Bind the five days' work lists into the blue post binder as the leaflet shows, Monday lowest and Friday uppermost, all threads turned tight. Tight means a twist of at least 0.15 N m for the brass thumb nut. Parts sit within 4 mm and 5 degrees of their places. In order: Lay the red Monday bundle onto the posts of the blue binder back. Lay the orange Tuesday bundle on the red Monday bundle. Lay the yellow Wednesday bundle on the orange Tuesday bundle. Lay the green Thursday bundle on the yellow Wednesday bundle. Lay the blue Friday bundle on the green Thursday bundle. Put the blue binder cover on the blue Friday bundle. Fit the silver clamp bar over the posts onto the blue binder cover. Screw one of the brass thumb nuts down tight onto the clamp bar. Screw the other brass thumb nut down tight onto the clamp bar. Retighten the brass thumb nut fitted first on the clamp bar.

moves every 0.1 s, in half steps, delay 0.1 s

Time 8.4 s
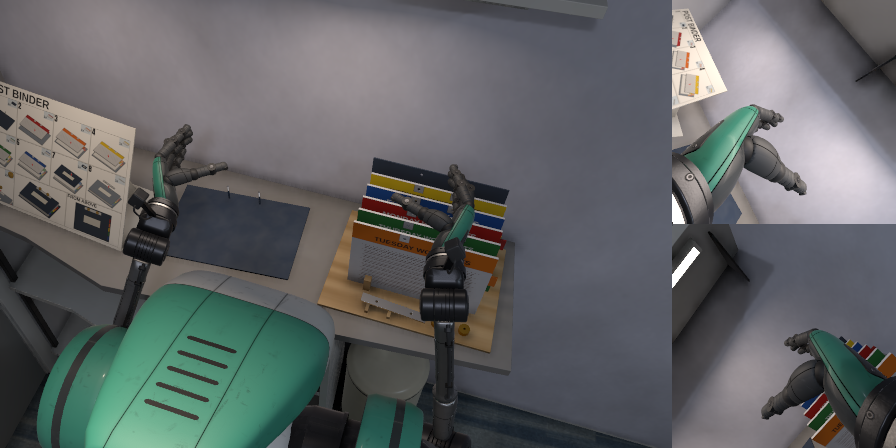C551 R546692428449497586586494551096t515488623i521606624m504606625r487607622l472604602e557774343 L445710463574490566567504426096t515512623i521394624m504394625r487393622l472396602e400780363

hold
R499492498e490496503 L499492498e536504495
R503476497501502496500e386496545 L499478498e589502488
R499460496502500499500e326478560 L499460498e623484484
R494458500e348458543 L498458501e622466482
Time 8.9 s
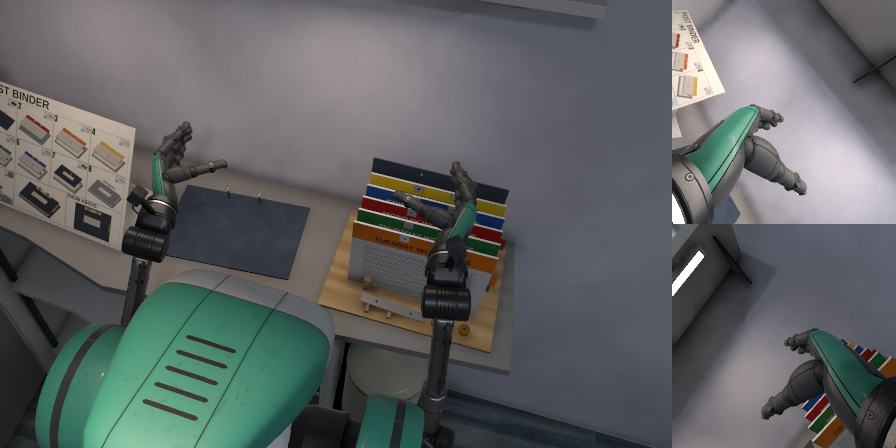C551 R546687427449497586586493550096t515488623i521606624m504606625r487607622l472604602e540773350 L445706463574490566567504425096t515512623i521394624m504394625r487393622l472396602e414780362

R494466502e414456515 L498468501e605462481
R501486502498500501500e448472508 L502486499e589474484
Re468490506 L503498501e558488492
hold
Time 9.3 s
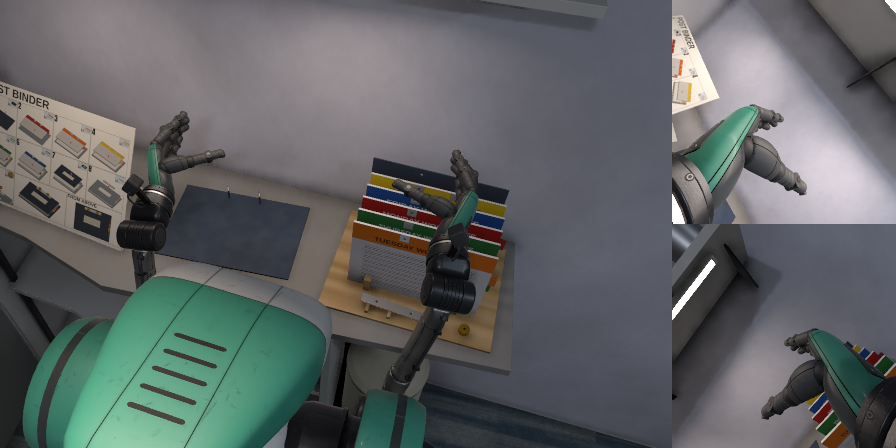C551 R546683427449497586586494551096t515488623i521606624m504606625r487607622l472604602e527767352 L445702463575489566566504425096t515512623i521394624m504394625r487393622l472396602e431774359

hold
hold
hold
hold
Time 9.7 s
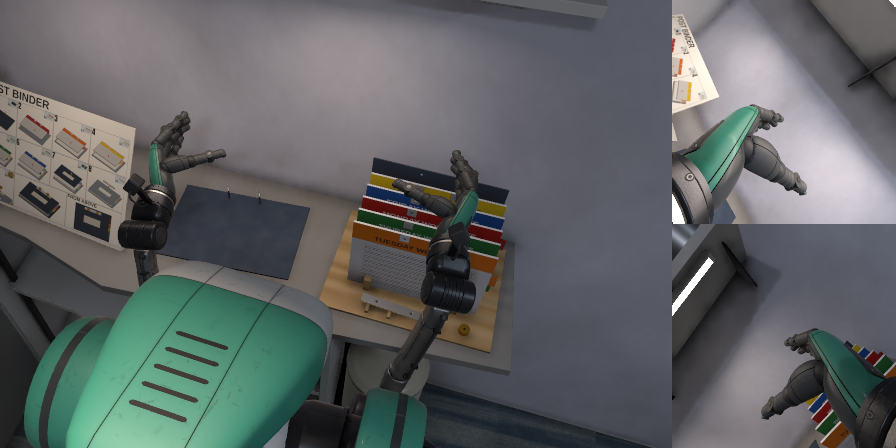C551 R545683428449497586586494551096t515488623i521606624m504606625r487607622l472604602e526767353 L445702463574490566567504425096t515512623i521394624m504394625r487393622l472396602e432774359

Ri501500500r500495501
Rm501500500r500472499l501485506
Ri502500500m502500500r501440477l505454502
Rr502442452l507437477
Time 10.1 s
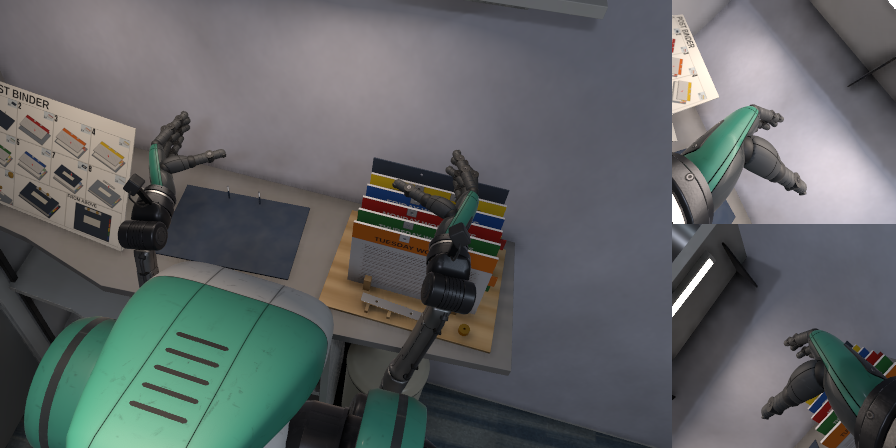C551 R546683427449497586586494551096t515488623i522605624m505606625r485572618l473584609e526767353 L445702463574490566567504426096t515512623i521394624m504394625r487393622l472396602e432774359

R500498500r505468448l506454454
Rr502494469l504483458
Rr500500490l501500481
Rr500500498l500502495
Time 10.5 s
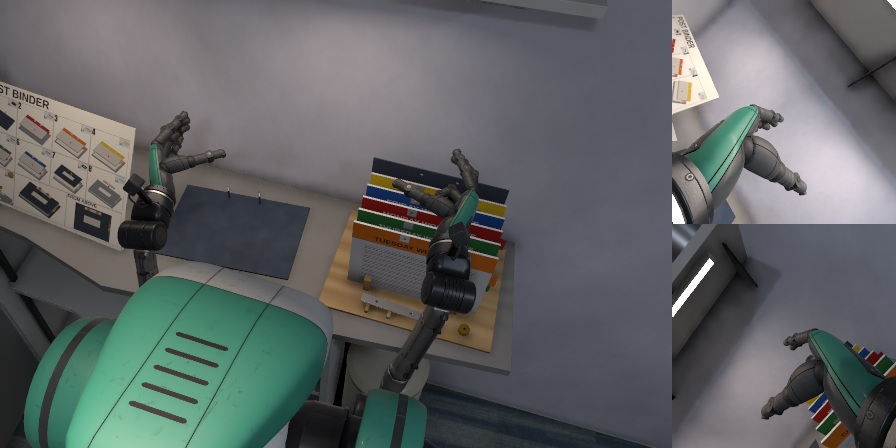C551 R546683427449497586586494551096t515488623i523606624m506606625r490540568l478538563e526767353 L445702463574489566567504426096t515512623i521394624m504394625r487393622l472396602e432774359

R496498501499500498500t500504501i500493501m500496500r500500499l501501497 L504504499499500504500t500496501i500504501m500504500r500505500l500503502
R485494507500496494500t500510501i500487501m500490500e528502497 L515514495499498515500t500490501i500510501m500510500r500510500l500507504e470506497
R471488514500492487500t500511501i501486501m500488500e558500496 L529526491495498529500t500489501i500512501m500512500r500512500l500509504e437508495
R456486520500488481500t500512500i501489500m500488500e581494497 L545544483494498546500t500487500i500512500m500512500r500512500l501509504e405506497
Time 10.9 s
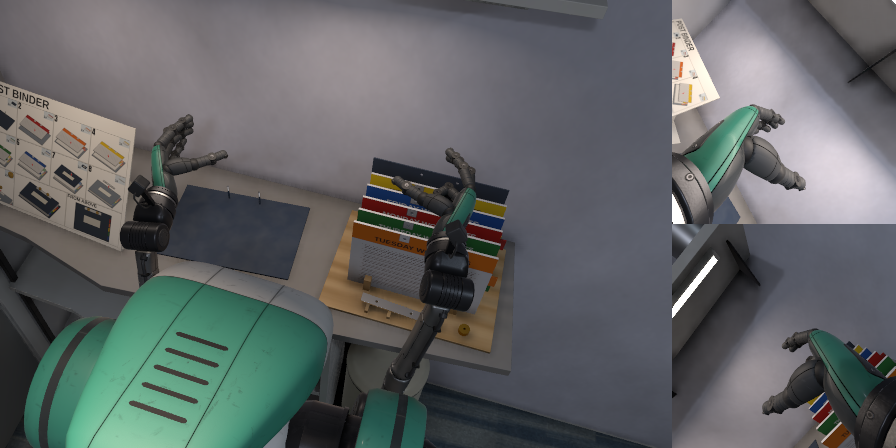C551 R544683428448499585585492552087t515495624i523595626m506599625r490540567l479539560e528767353 L447704463574495567567508426088t515505624i521402626m504401625r488401622l472401605e430775359

R447484523501484477500t500512500i500489500m500488500e589484501 L554556478494500559500t500488500i500511500m500512500r500512500l501508503e410502495
R443486525498484473500t500512500i500489500m500488500e594476504 L557564473494500567500t500488500i500511500m500512500r500512500l500509502e433500494
R445488524498484473500t500513500i500489500m501488500e584468507 L556562472495500569500t500487500i500511500m500512500r500512500l500513501e455496498
R446494522498486473500t500512500i500488500m501488500e557470513 L553562468495502569500t500497500i500501500m500501500r500505500l500507500e461494502
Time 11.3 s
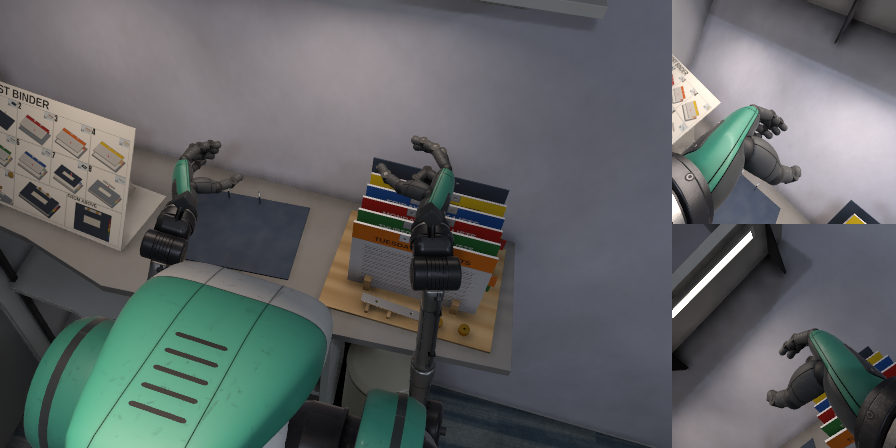C551 R531680434439510579576477561054t515512624i524579626m506582625r490540567l479539559e549762353 L458718457567532567558534426054t515488624i521419626m504418625r488418622l473416609e412776357

R448500521498486473500t500510500i500488500m500488500 L550560465495502569500t501487498i500506499m500503499r500504500l500505500e463492508
R448502521495486472500t500509500i500488500m500488500 L545560464495504571500t500499500i500504500m500504500r500503500l500503500
R450504522495488472500t500509500i500494500m500489500 L541558466498504572500t500497500i500505500m500505500r500504500
R454510521495488472500t500509500i500496500m500495500 L540556466498504572500i500500501m500501500
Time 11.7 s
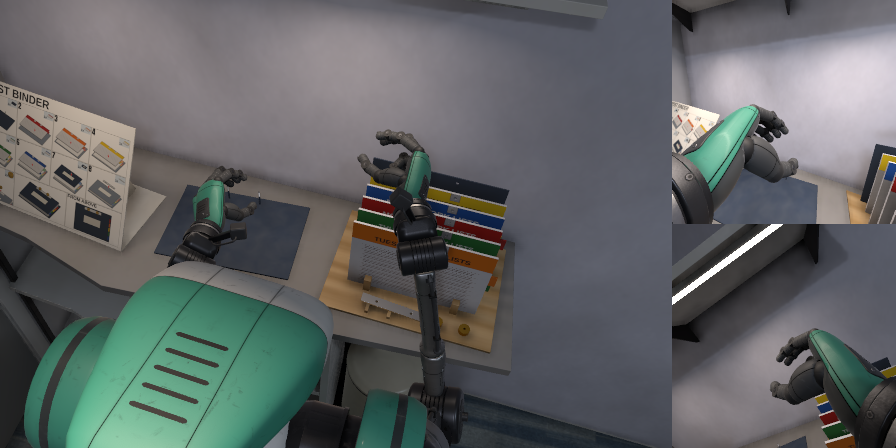C551 R521681438435524573564466568027t515524624i524565626m507567626r490540567l479539559e554757357 L467732450545562565534555424044t515482624i521424625m504423625r488423622l473421609e406774359

R460516519495490472500t500503500m500497500 L537554465500504571500t501485498i500507499m500502500r500501500
R464518520493490473500t500501500 L533552466500506573500t499500500i500501500m500501500
R467520521494492475500t500504499i499497499m500496499r500500499 L529548467501506575500m500502500
R469524521494492475500t500501500i500500499m500499500 L528544468503506575500e499488536
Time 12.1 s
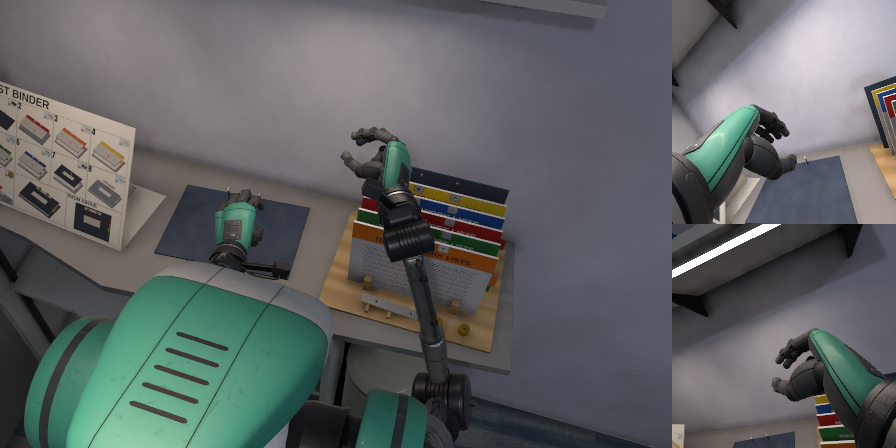C551 R514684441436537567554458574021t515528624i524563626m507564625r490540566l479539559e556754360 L472742444516575564505564424036t515476624i521427625m504424625r488424622l473422609e404773362

R475528521491494473500t500502500 L526540471503504575500t500503500e503488537
R481530521491494473500i500501500 L523536474505504574500e509488535
R485530519492494475500 L522530476505504574500e516490531
R490536520490496476500e501492508 L520530477506504576500e518490530
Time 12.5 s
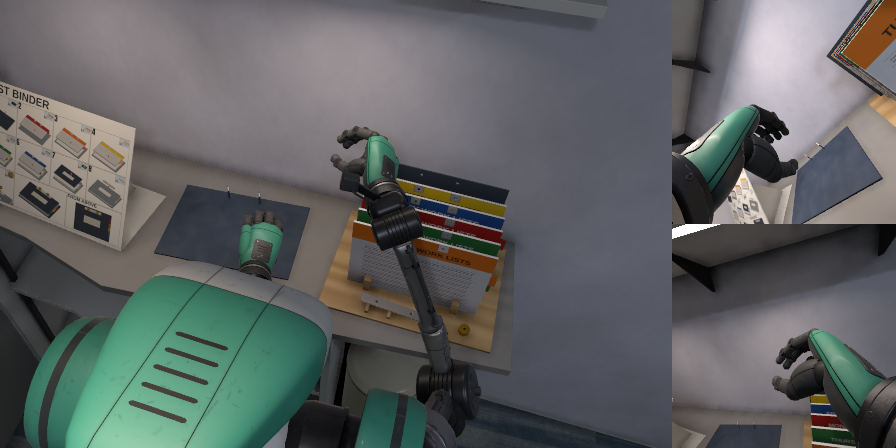C551 R509692446442553562541453578018t515530624i523563625m507563625r490540566l479539559e559749362 L475750438474569567465558427042t515482624i521425626m504425625r488424622l473422609e405770371

R496536520490496476500e499492509 L519522481507504575500e522490531
R500538521490498476500e504490507 L520518485507502575500e524488530
R504538520490498476500 L521514487509502575500
R511538520490500476500 L522508489512500576500
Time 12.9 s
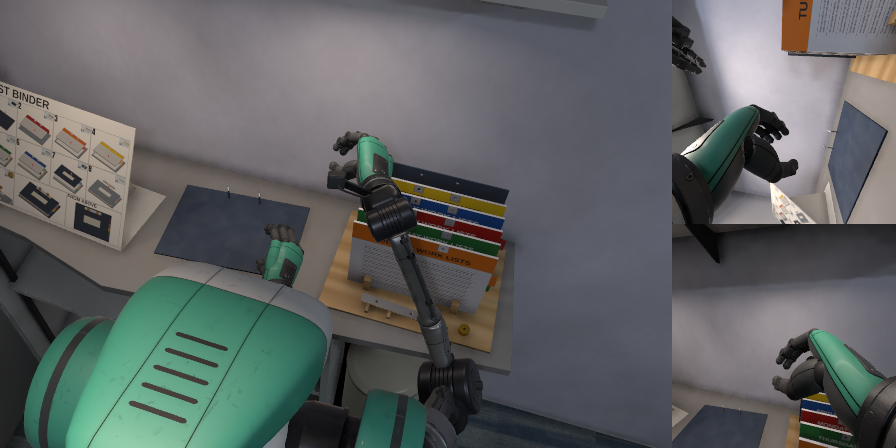C551 R509700450451566557531453582017t515530624i523563625m507563625r490540566l479539559e560748363 L478753435445543571438537430042t515482624i521425626m504425625r488424622l473422609e410768377

R517540520488500476500 L523504493512500576500
R523542518488502476500 L523500495514498575500
R529542518488502476500 L527498498516498575500e526484529
R533542517489502478500 L530496497518496574500e526482529
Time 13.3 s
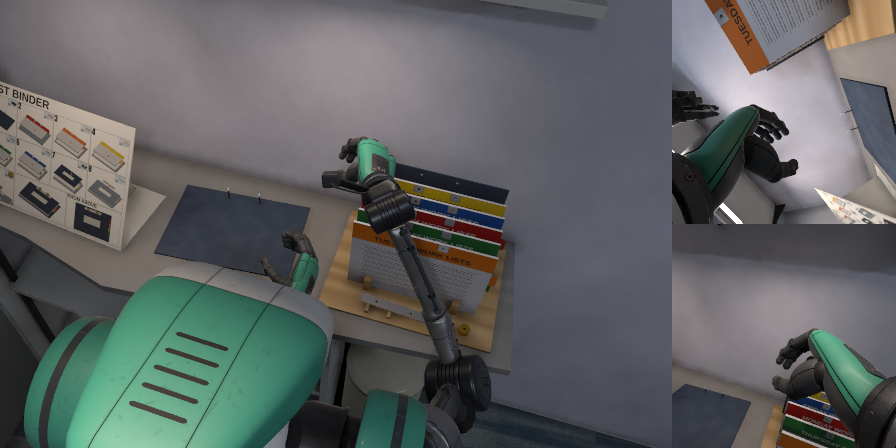C551 R512707453462576552525454585017t515530624i523563625m507563625r490540566l479539559e562746364 L481752434432508573428511432042t515482624i521425626m504425625r488424622l473422609e414766380

R539540517487504479500 L533494498518496574500
R545540515487506479500 L535492499519494574500e527496506
R549540514488506481500 L538492500521494573500e525500500
R554538512488506481500 L541492497525492570500e525494507
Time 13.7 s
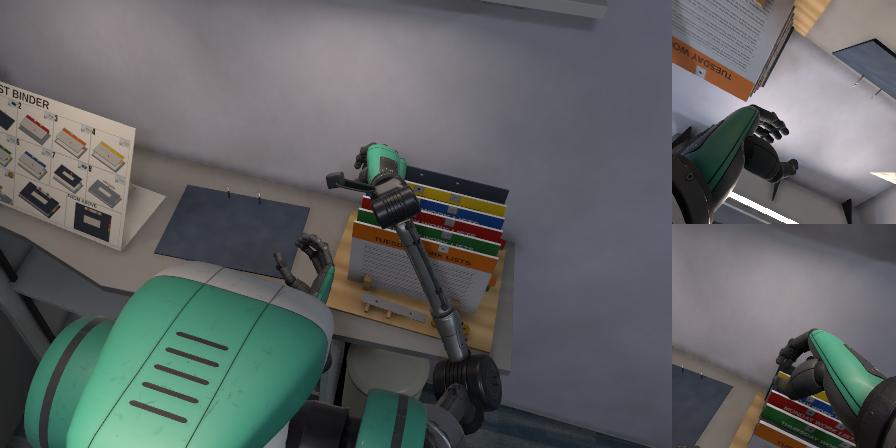C551 R521716456475585546521459589017t515530624i523563625m507563625r490540566l479539559e565744363 L488749433437464569432483429042t515482624i521425626m504425625r488424622l473422609e420763385

R558536511488508481500 L546490498526492569500
R564536509486508482500 L547494497528490569500
R568536508486508483500 L549498497530488568500
R573532504486510483500 L551500494534488567500
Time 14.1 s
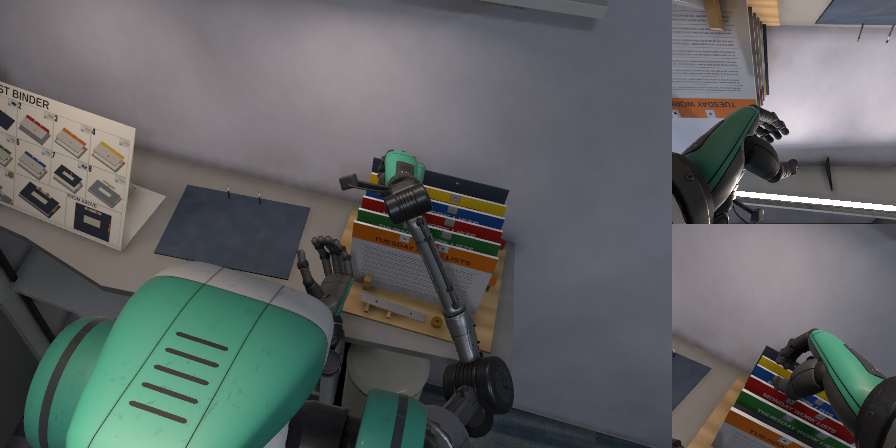C551 R535725458490592537521465591017t515530624i523563625m507563625r490540566l479539559e570741360 L500746432464423552452467419042t515482624i521425626m504425625r488424622l473422609e427761388

R576530501487510485500 L552502492535488564500
R579528498487512485500 L553508489537488564500
R577528496487512487500 L549510489537488557500e524482515
R566522496490510489500 L541514489534488548500
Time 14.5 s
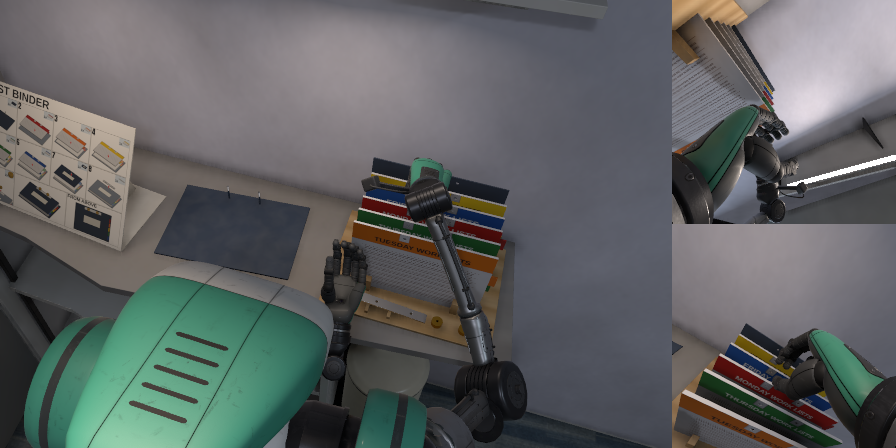C551 R549730458501595530524470592017t515530624i523563625m507563625r490540566l479539559e574740358 L510747430495405531471472409042t515482624i521425626m504425625r488424622l473422609e430758389

R553516496491508492500 L530510490526492536500
R535508497494506494500 L521508493518494524500
R520504498 L511504494510498511500
R508500498 L505502496504498505500
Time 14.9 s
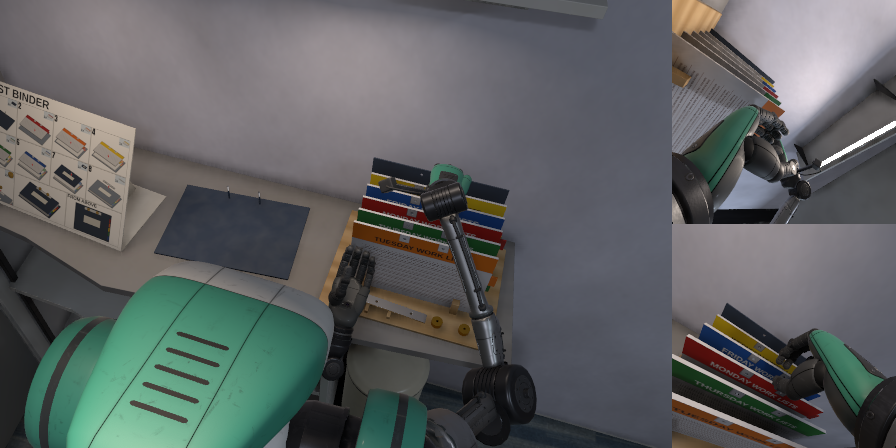C551 R559734458507597525527474593017t515530624i523563625m507563625r490540566l479539559e577739356 L517749427516402514481483403042t515482624i521425626m504425625r488424622l473422609e434756391

hold
L500500500500500500500
hold
L498500501
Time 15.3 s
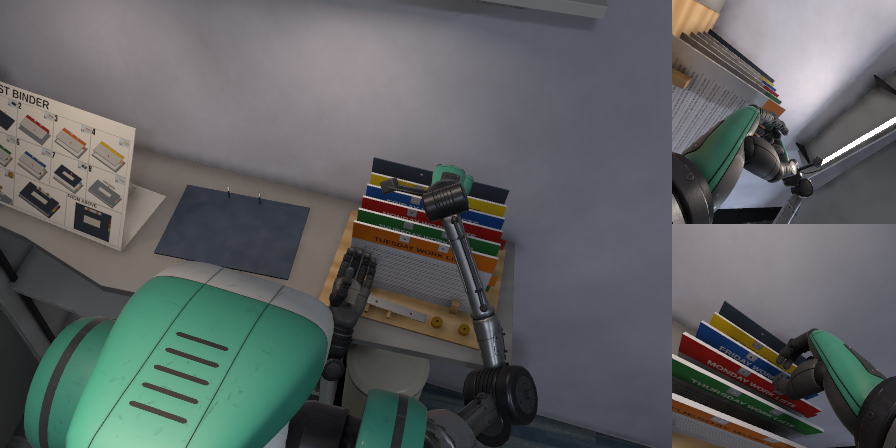C551 R560734457508597525527474593017t515530624i523563625m507563625r490540566l479539559e577739356 L517749427517402514482483403042t515482624i521425626m504425625r488424622l473422609e434756391

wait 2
R497516499m500499500
R497532499t500507499i500498500m500497499
R497544499t500502500i500499500m500499500
R497544499t500505499i500498500m500497499
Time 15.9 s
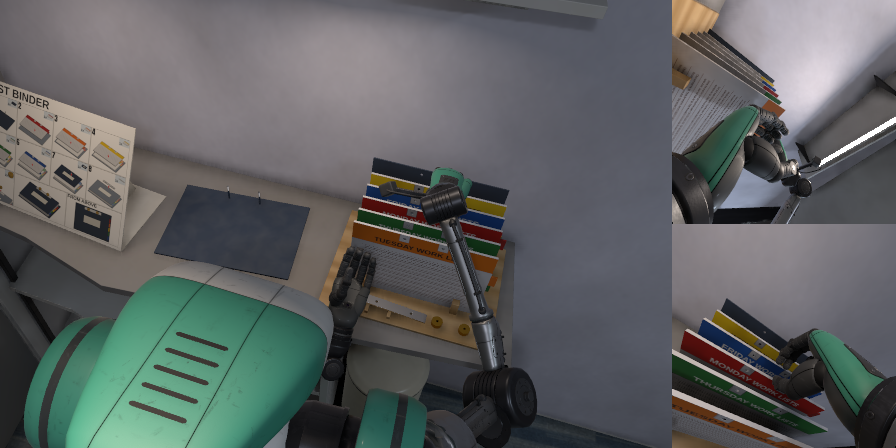C551 R559738457507597525527474593013t515534624i523562625m507561625r490540566l479539559e577741354 L517749427517402514481483403042t515482624i521425626m504425625r488424622l473422609e434756391

R497542499t500498500i500499500m500501500
R498534501m500501500
R500524500
R500518500
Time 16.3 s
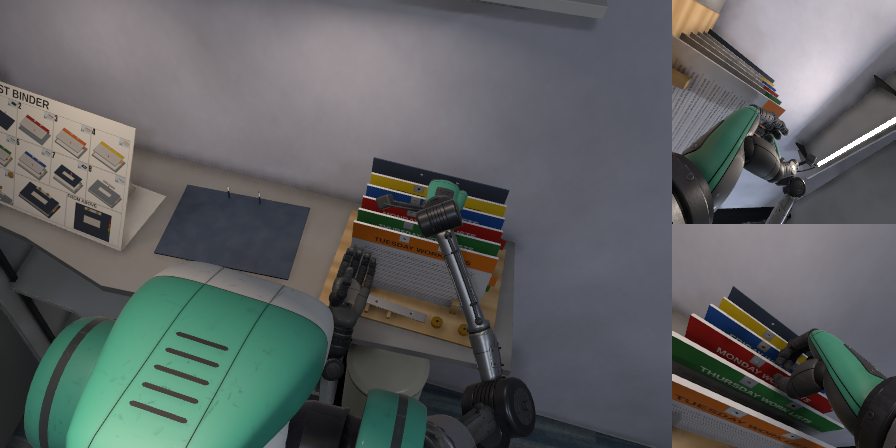C551 R559745457507597525527474593013t515533624i523561625m507562625r490540566l479539559e576744351 L517749427517402514481483403042t515482624i521425626m504425625r488424622l473422609e434756391

R502510499
R499506498t500498501
hold
R499502498t499497501
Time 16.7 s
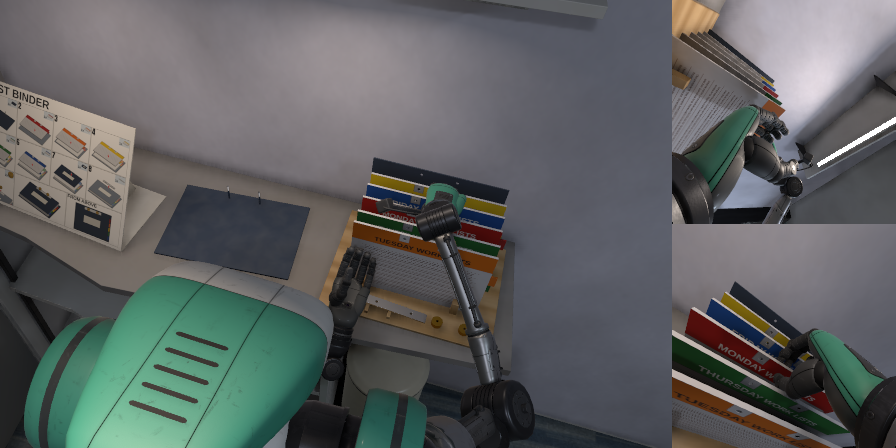C551 R559747457507597525527474593012t515534624i523561625m507562625r490540566l479539559e576744351 L517749427517402514481483403042t515482624i521425626m504425625r488424622l473422609e434756391

Rt499496501
Rt500503500i500496500m500496500
Rt500504500
Rt500504500i500496500m500495500
Rt500504500i500496500m500495500
Rt500504500i500496500m500495500
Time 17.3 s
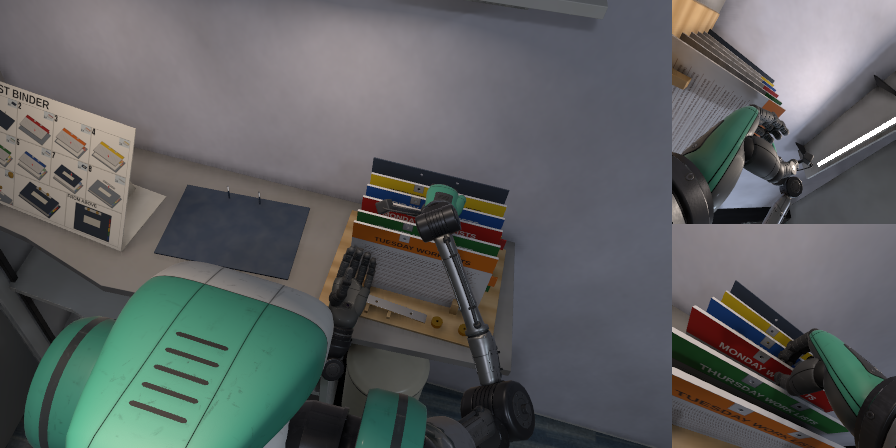C551 R559747457507597525527474593004t515538624i523557625m507557625r490540566l479539559e576744351 L517749427517402514481483403042t515482624i521425626m504425625r488424622l473422609e434756391

Rt500499500i500495500m499500500
Rt501513495i499495498m499494497r500500499l500500499
Rt503528487i497489494m499488493r500500497l500500498
Rt505538479i496484491m499483490l500500497
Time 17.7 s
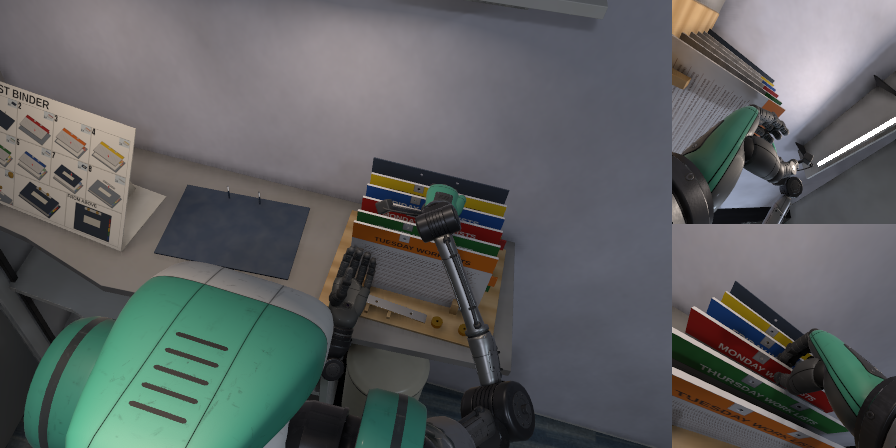C551 R559747457507597525527474593001t515539624i524554625m506555625r490540565l479539559e576744351 L517749427517402514481483403042t515482624i521425626m504425625r488424622l473422609e434756391

Rt505535480r500500497
Rt505534481i497482492m498482490r500500497l501500498
Rr500500497l501501498
Rr500500497l500501498
